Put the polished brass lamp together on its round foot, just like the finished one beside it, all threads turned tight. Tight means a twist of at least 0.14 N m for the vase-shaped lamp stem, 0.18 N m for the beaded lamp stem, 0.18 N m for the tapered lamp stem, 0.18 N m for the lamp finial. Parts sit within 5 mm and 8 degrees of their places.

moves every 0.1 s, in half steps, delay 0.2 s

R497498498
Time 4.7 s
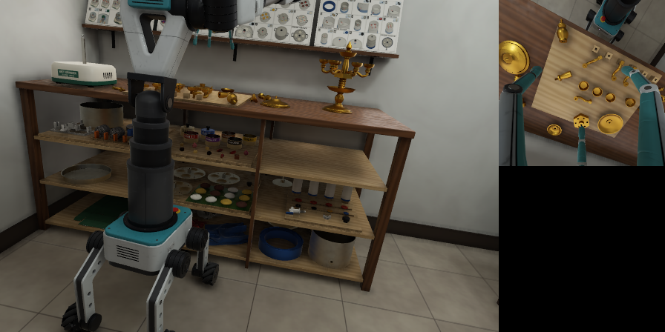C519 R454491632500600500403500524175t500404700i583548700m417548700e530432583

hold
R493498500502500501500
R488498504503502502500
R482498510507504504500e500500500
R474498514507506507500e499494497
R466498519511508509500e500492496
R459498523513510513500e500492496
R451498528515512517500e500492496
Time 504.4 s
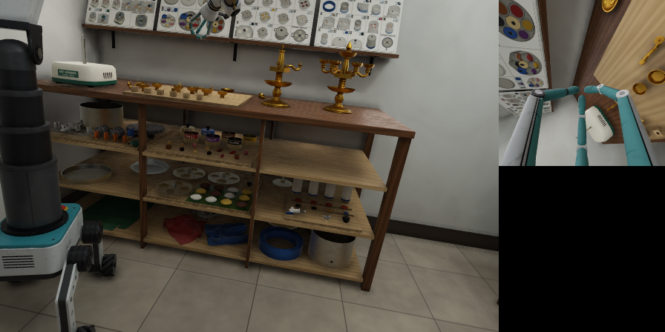C519 R426482659450559563475560424012t500487699i511506700m489506700e469429523

R455560448459472476500e487536561
R474554452459478471500
R494544458459484467500
R509534463463490465500
R522522469465496461500
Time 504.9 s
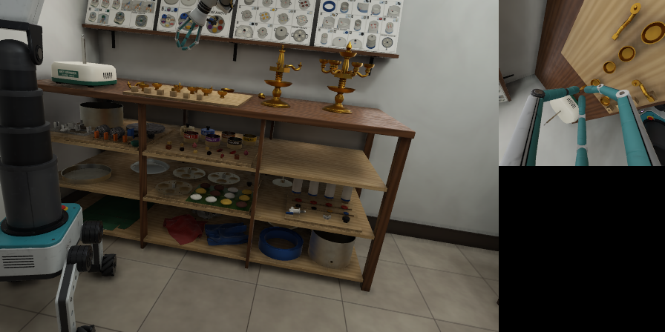C519 R417498646454584528503533406012t500487699i511506700m489506700e466437535

R531512475470500462500
R538500482473504461500
R540494485476506463500
R540486490479508465500e484488540
R537482490484508469500
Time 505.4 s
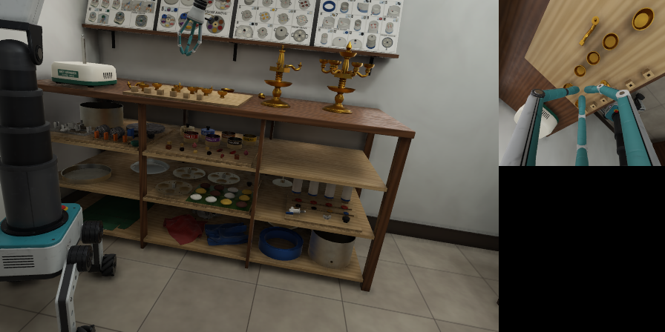C519 R426502640479597509507510401012t500487699i511506700m489506700e462440546

R533478493488508471500
R529480492489508476500
R522482495493508481500
R515486495496506488500
R509490494498504492500
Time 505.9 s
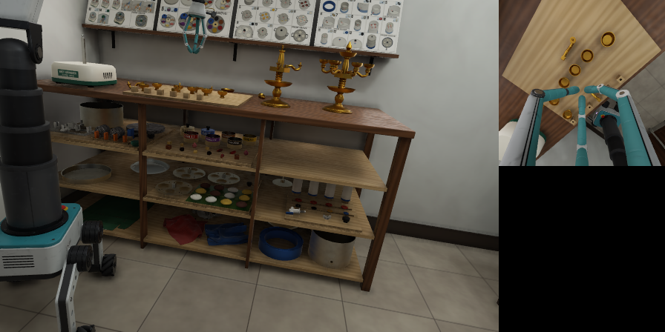C519 R434498638496600501503501400012t500487699i511506700m489506700e460437552

Re500482504
hold
hold
hold
B499496502
B498487505
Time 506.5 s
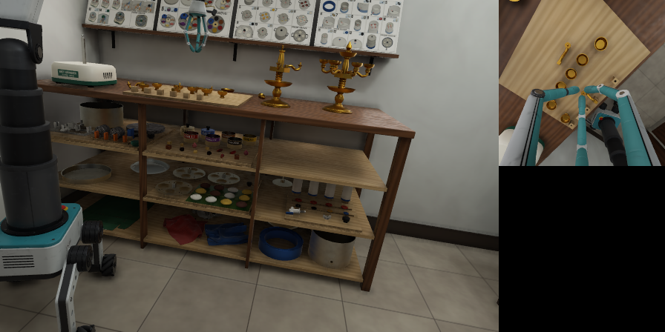C519 R435498638500600500501500400012t500487699i511506700m489506700e459437552

B497475510
B495463514
B494453518
B493447520
B493444522
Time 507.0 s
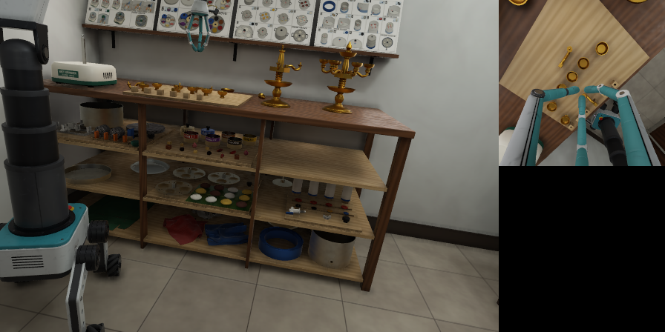C519 R441497642500600500504500400012t500487699i511506700m489506700e471437559

R500498500 B493444522
B493446522
B494451520
B494459517
B496468512
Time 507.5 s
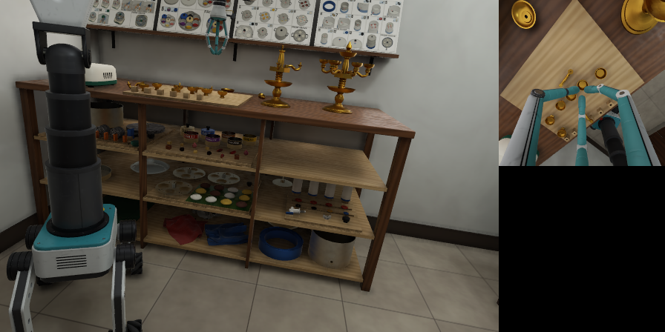C519 R460498655499600500512500401012t500487699i511506700m489506700e494437573

B497479508
hold
hold
hold
hold
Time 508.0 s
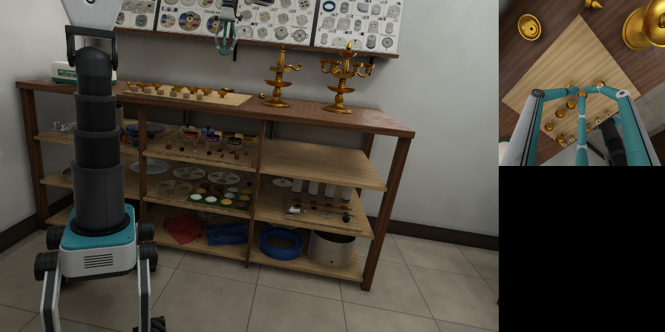C519 R466498660500600500515500401012t500487699i511506700m489506700e501437579

hold
hold
hold
hold
hold
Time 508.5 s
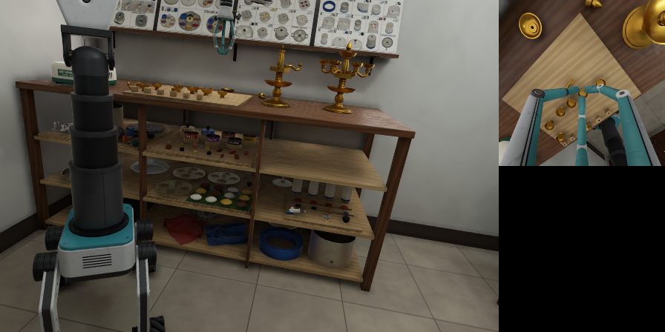C519 R465497660500600500515500401012t500487699i511506700m489506700e501437578

hold
R489502498501500503500t500497500i502501500m497501500
R478512500500502507500t500492500i507504500m493504500
R465546503499508516500t500487500i512507500m488507500
R458584506499512528500t500486500i513507500m488507500
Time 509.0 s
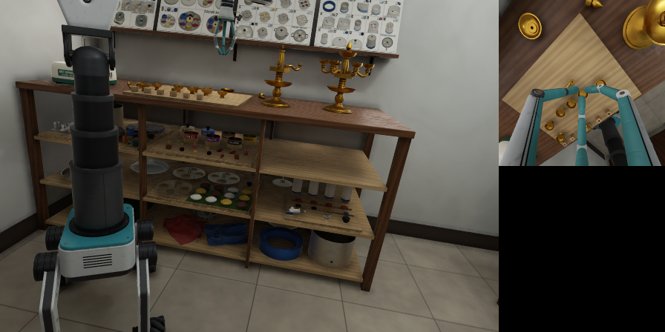C519 R463499660497600500514500401022t500482699i515508700m485509700e501437579

R453614506497516538500t500491500
R455624507497518546500
R456620505497518541500i501501500
R461608506497514534500
R466586502499510521500
